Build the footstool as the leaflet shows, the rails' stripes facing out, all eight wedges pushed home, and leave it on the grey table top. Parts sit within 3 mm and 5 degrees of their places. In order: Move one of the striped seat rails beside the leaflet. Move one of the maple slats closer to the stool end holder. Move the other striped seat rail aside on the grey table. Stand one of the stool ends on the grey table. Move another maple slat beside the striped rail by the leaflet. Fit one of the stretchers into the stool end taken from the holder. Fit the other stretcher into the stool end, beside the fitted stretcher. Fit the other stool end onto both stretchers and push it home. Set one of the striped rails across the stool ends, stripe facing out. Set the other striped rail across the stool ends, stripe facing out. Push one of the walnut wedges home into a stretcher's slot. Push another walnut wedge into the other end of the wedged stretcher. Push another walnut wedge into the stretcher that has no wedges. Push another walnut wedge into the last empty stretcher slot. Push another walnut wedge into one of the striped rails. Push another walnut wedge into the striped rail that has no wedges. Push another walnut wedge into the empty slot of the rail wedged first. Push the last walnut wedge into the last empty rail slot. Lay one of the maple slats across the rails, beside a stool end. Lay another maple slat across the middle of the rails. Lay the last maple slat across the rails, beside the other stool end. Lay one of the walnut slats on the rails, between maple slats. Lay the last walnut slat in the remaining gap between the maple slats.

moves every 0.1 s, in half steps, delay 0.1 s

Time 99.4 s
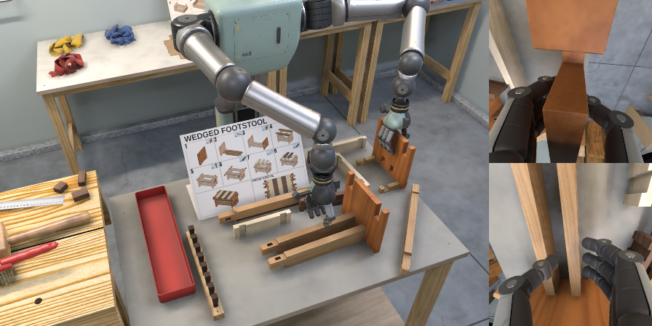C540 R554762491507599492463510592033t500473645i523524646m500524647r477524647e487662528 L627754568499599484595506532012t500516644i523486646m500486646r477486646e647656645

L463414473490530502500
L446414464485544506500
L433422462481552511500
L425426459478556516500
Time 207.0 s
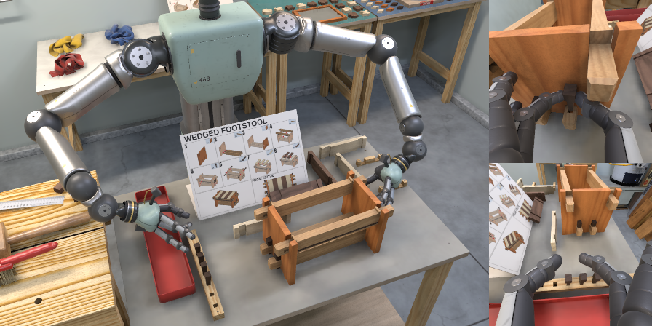C540 R450738468586546520528489405022t500479645i523601631m500519646r477602629e347687517 L590760509425541448451518585010t500514644i523422645m500486646r477422645e612677603

L499506494514500502500
L499510492516500501500
hold
hold
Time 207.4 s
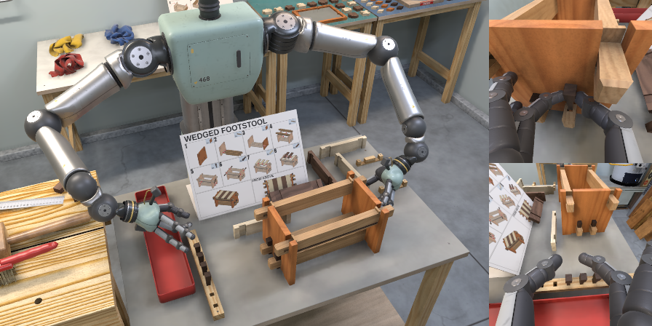C540 R450738468586546520528489405022t500479645i523601631m500519646r477602629e347687517 L591762508425545452451510587010t500514644i523422645m500486646r477422645e612677600

hold
L494506499503502493500
L493514497504502489500
L493518497505500491500
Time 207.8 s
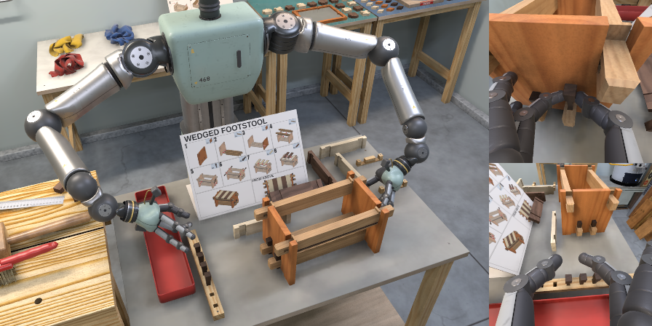C540 R451737468586546520528489405022t500479645i523601631m500519646r477602629e347687517 L591763508425548453452509587010t500514644i523422645m500486646r477422645e612677599

L494522499503500493500
L494522499500500498500
L494520499498500502500
L494520499497500507500
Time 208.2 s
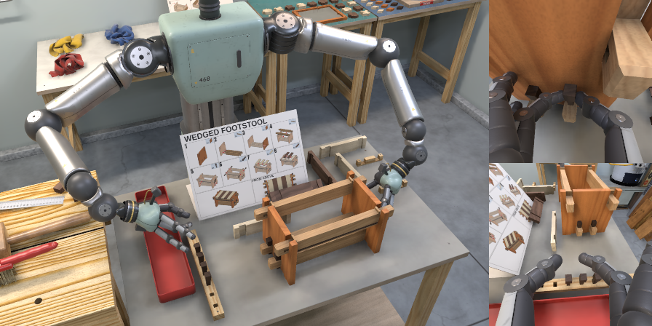C540 R451738468586546520528489405022t500479645i523601631m500519646r477602629e347687517 L591768507427551454452510587010t500514644i523422645m500486646r477422645e611678596

L494522499495500509500
L494520499
L492514499
hold
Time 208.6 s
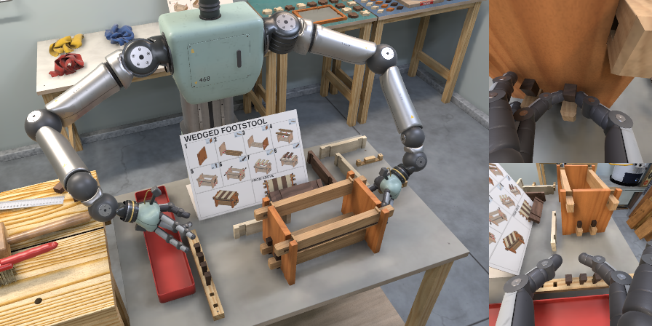C540 R451737468586546520528489405022t500479645i523601631m500519646r477602629e347687517 L591771507425547454452509587010t500514644i523422645m500486646r477421644e610682594

hold
hold
L496502501500500500500t500480490m500535479
L500498502t500493497m500513495r500501500
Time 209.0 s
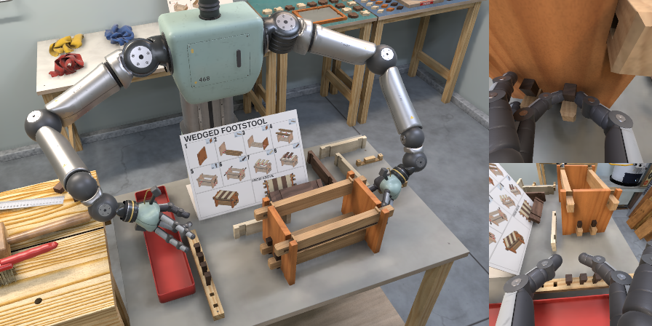C540 R450737468586546520528489405022t500479645i523601631m500519646r477602629e347687517 L591771507425547454452509587010t500513643i523422645m500486646r477421644e610682594

Lt500501500m500501500r500501500
Lm500499500r500499500
L499498504t500501500r500499500
Lm500500499
